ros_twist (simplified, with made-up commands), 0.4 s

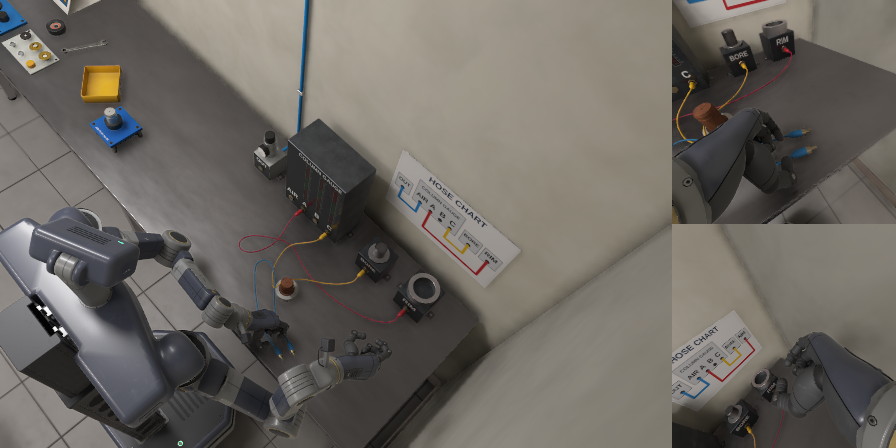R 438 -466 396, 78 37 -50, 43 -91 0, 10, tips 17 29 106, 17 65 108, 7 44 74, -10 40 66, -21 39 59. L 324 -248 41, -10 -44 -89, -98 19 2, 14, tips 17 -26 107, 17 -68 108, 7 -43 74, -10 -40 66, -21 -39 59. Base. Camera 45 -571 1607, 39 27 -88, 71 -69 10

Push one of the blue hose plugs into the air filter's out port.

right_twist: {linear: {x: 0.000, y: 0.003, z: 0.000}, angular: {x: 0.00, y: 0.00, z: 0.00}}
right_gripper: {position: 0.010}
right_thumb: {thumb_x: 0.000, thumb_y: 0.000, thumb_z: 0.000}
right_index: {index_x: 0.000, index_y: 0.000, index_z: 0.000}
right_middle: {middle_x: 0.000, middle_y: 0.000, middle_z: 0.000}
right_ring: {ring_x: 0.000, ring_y: 0.000, ring_z: 0.000}
right_little: {little_x: 0.000, little_y: 0.000, little_z: 0.000}
left_twist: {linear: {x: 0.000, y: -0.002, z: -0.006}, angular: {x: 0.01, y: 0.00, z: -0.01}}
left_gripper: {position: 0.014}
left_thumb: {thumb_x: 0.000, thumb_y: 0.000, thumb_z: 0.000}
left_index: {index_x: 0.000, index_y: 0.000, index_z: 0.000}
left_middle: {middle_x: 0.000, middle_y: 0.000, middle_z: 0.000}
left_ring: {ring_x: 0.000, ring_y: 0.000, ring_z: 0.000}
left_little: {little_x: 0.000, little_y: 0.000, little_z: 0.000}
cmd_vel: {linear: {x: 0.000, y: 0.000}, angular: {z: 0.000}}
